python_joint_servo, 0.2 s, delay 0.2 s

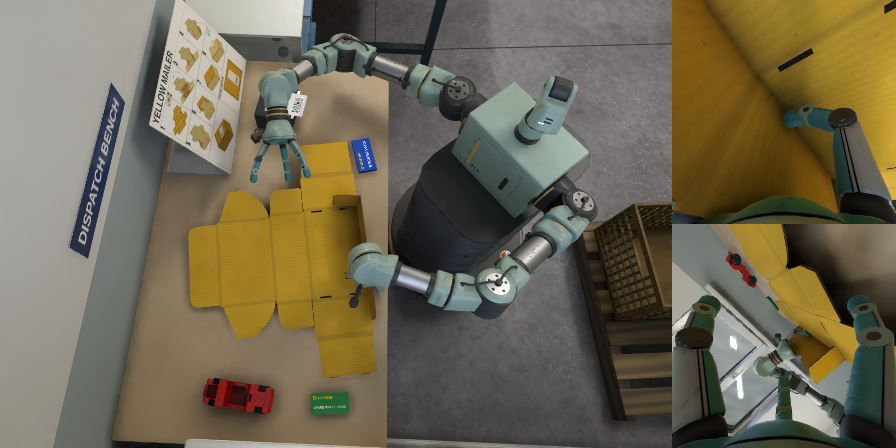R joints 76 70 -59 86 -68 70 -3, 571 -334 115, 48 78 -40, -87 35 -36, 142, tips 0 -82 147, 71 41 147, -71 41 147. L joints 106 9 -99 67 -100 111 -9, 540 6 20, -14 -8 -99, 86 -50 -8, 4, tips 0 7 133, 14 -8 128, 1 -7 131. Torso joints 128. Base. Camera 816 203 1278, -22 -27 -94, -80 61 1
right.servo_j([1.330, 1.221, -1.026, 1.507, -1.190, 1.227, -0.049])
right.gripper.move(0.142)
right.move_thumb(0.000, -0.082, 0.147)
right.move_index(0.071, 0.041, 0.147)
right.move_middle(-0.071, 0.041, 0.147)
left.servo_j([1.843, 0.155, -1.725, 1.170, -1.747, 1.931, -0.155])
left.gripper.move(0.004)
left.move_thumb(0.000, 0.007, 0.133)
left.move_index(0.014, -0.008, 0.128)
left.move_middle(0.001, -0.007, 0.131)
torso.move(0.128)
base.move(0.000, 0.000, 0.000)

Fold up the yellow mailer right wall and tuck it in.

right.servo_j([1.311, 1.160, -1.046, 1.485, -1.212, 1.158, 0.020])
right.move_middle(-0.072, 0.041, 0.146)
left.servo_j([1.794, 0.204, -1.669, 1.105, -1.661, 1.937, -0.254])
left.gripper.move(0.005)
left.move_thumb(0.000, -0.007, 0.121)
left.move_index(0.007, -0.005, 0.124)
left.move_middle(0.013, 0.008, 0.116)
torso.move(0.132)
base.move(0.000, 0.000, 0.001)
